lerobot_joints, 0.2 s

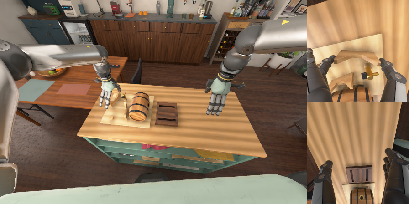R joints -37 135 32 116 -61 25 -22, 479 -322 174, 0 0 -100, -99 17 0, 126, tips 0 -75 145, 23 74 147, 0 74 147, -23 74 147. L joints 105 23 -127 71 -65 23 -68, 643 232 63, 0 1 -100, 89 -45 0, 107, tips 0 62 145, 23 -103 129, 0 -62 146, -23 -103 129. Torso joints 754. Base. Camera 132 -5 606, 63 -4 -77, -6 -100 0
{"right_j1.pos": -36.8, "right_j2.pos": 135.0, "right_j3.pos": 31.7, "right_j4.pos": 115.8, "right_j5.pos": -61.0, "right_j6.pos": 24.6, "right_j7.pos": -21.8, "right_grip.pos": 100, "right_thumb_x.pos": 0.0, "right_thumb_y.pos": -75.4, "right_thumb_z.pos": 145.1, "right_index_x.pos": 23.0, "right_index_y.pos": 73.7, "right_index_z.pos": 146.7, "right_middle_x.pos": 0.0, "right_middle_y.pos": 73.7, "right_middle_z.pos": 146.7, "right_ring_x.pos": -23.0, "right_ring_y.pos": 73.7, "right_ring_z.pos": 146.7, "left_j1.pos": 105.3, "left_j2.pos": 23.5, "left_j3.pos": -127.0, "left_j4.pos": 71.3, "left_j5.pos": -64.9, "left_j6.pos": 22.6, "left_j7.pos": -68.4, "left_grip.pos": 85, "left_thumb_x.pos": 0.0, "left_thumb_y.pos": 62.5, "left_thumb_z.pos": 145.2, "left_index_x.pos": 23.0, "left_index_y.pos": -102.6, "left_index_z.pos": 129.0, "left_middle_x.pos": 0.0, "left_middle_y.pos": -62.4, "left_middle_z.pos": 146.3, "left_ring_x.pos": -23.0, "left_ring_y.pos": -102.6, "left_ring_z.pos": 129.0, "t1.pos": 754.5, "forward.pos": 0.0, "left.pos": 0.0, "turn_left.pos": 0.0}

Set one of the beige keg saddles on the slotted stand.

{"right_j1.pos": -36.8, "right_j2.pos": 135.0, "right_j3.pos": 31.7, "right_j4.pos": 115.8, "right_j5.pos": -61.0, "right_j6.pos": 24.6, "right_j7.pos": -21.8, "right_grip.pos": 100, "right_thumb_x.pos": 0.0, "right_thumb_y.pos": -75.3, "right_thumb_z.pos": 145.1, "right_index_x.pos": 23.0, "right_index_y.pos": 73.6, "right_index_z.pos": 146.8, "right_middle_x.pos": 0.0, "right_middle_y.pos": 73.6, "right_middle_z.pos": 146.8, "right_ring_x.pos": -23.0, "right_ring_y.pos": 73.6, "right_ring_z.pos": 146.8, "left_j1.pos": 105.3, "left_j2.pos": 23.5, "left_j3.pos": -127.0, "left_j4.pos": 71.3, "left_j5.pos": -64.9, "left_j6.pos": 22.6, "left_j7.pos": -68.4, "left_grip.pos": 72, "left_thumb_x.pos": 0.0, "left_thumb_y.pos": 55.5, "left_thumb_z.pos": 148.2, "left_index_x.pos": 23.0, "left_index_y.pos": -96.6, "left_index_z.pos": 134.0, "left_middle_x.pos": 0.0, "left_middle_y.pos": -38.4, "left_middle_z.pos": 148.3, "left_ring_x.pos": -23.0, "left_ring_y.pos": -96.6, "left_ring_z.pos": 134.0, "t1.pos": 754.5, "forward.pos": 0.2, "left.pos": 0.0, "turn_left.pos": 0.0}
